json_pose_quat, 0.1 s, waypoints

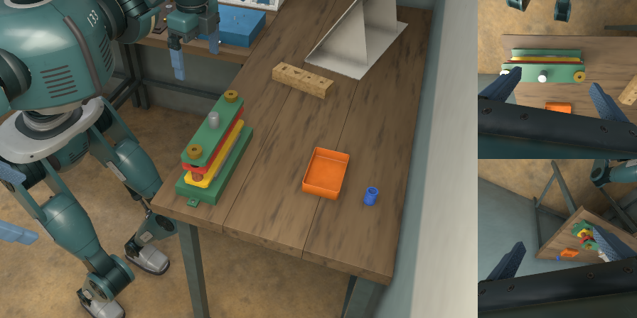R 333 -312 256, 19 46 -87, -86 51 8, 110. L 319 149 260, 0 0 -100, 0 100 0, 110. Base. Camera 845 -474 765, -40 59 -70, 84 55 -2
{"right": {"position": [0.333, -0.312, 0.256], "rotation": [0.199, -0.469, 0.846, 0.159], "gripper": 0.110}, "left": {"position": [0.319, 0.149, 0.260], "rotation": [0.000, 0.001, -1.000, 0.001], "gripper": 0.110}, "base": [0.000, 0.000, 0.000]}

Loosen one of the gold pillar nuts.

{"right": {"position": [0.339, -0.291, 0.245], "rotation": [0.178, -0.378, 0.881, 0.219]}, "left": {"position": [0.319, 0.150, 0.260], "rotation": [0.001, 0.001, -1.000, 0.001]}, "base": [0.000, 0.000, 0.001]}
